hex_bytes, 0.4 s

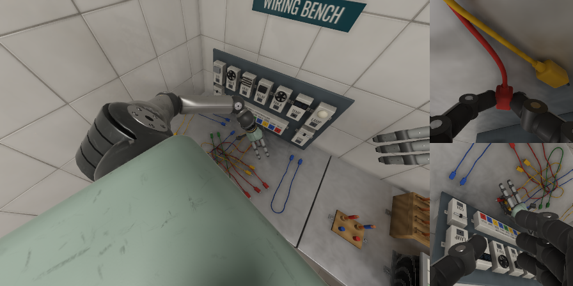R 391 272 161, -25 89 37, -96 -18 -20, 27, tips 0 -23 145, 23 21 146, 0 21 146, -23 21 146. L 256 688 446, 51 86 -1, -4 3 100, 9, tips 0 16 144, 23 -94 136, 0 -10 146, -23 -94 137. Base. Camera 1571, 0 84 54, 100 0 0

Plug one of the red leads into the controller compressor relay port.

7FC800803800800800C9B80080080080080080080080080080080080086A80172A800800800FFF8008258128008418278007D282780085F835800800800
